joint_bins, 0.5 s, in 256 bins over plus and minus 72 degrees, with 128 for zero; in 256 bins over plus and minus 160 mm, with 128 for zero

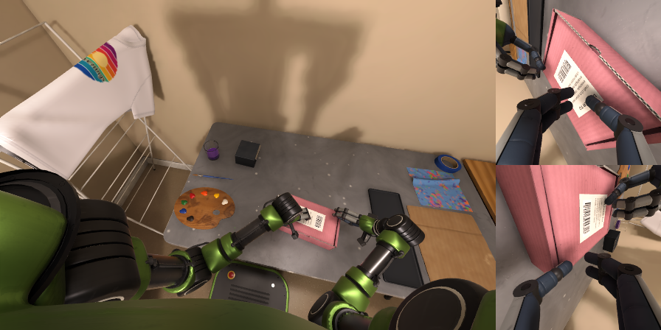R joints 37 -6 108 18 -94 -107, 435 -306 862, 40 73 -56, 2 60 80, 17, tips 0 -17 145, 12 17 147, -12 17 146. L joints -48 1 105 -2 -100 -19, 392 -155 862, 33 -63 -70, -24 66 -71, 17, tips 0 19 147, 12 -15 146, -12 -15 146. Torso joints 642. Base. Camera 96 17 1636, 55 11 -83, 21 -98 0

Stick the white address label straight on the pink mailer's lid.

128 128 133 128 123 129 97 128 132 128 128 128 128 128 128 128 128 128 132 128 124 128 41 128 116 125 128 128 128 128 128 128 129 128 128 128
